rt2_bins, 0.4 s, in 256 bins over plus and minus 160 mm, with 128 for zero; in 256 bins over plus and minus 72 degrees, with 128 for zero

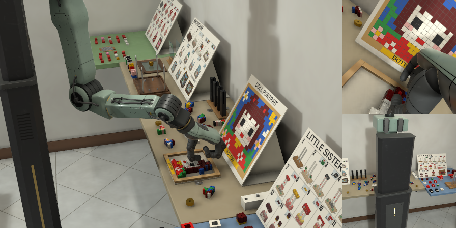R 452 -264 31, 2 3 -100, 100 -8 2, 20, tips 22 28 129, 23 84 130, 8 52 89, -13 48 79. Base. Camera -58 -1732 940, 23 87 -43, 96 -28 -5

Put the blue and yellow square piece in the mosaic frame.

0 142 195 128 126 128 155 209 128 128 128 128 128 128 128 128 128 128 128 128 128 128 128
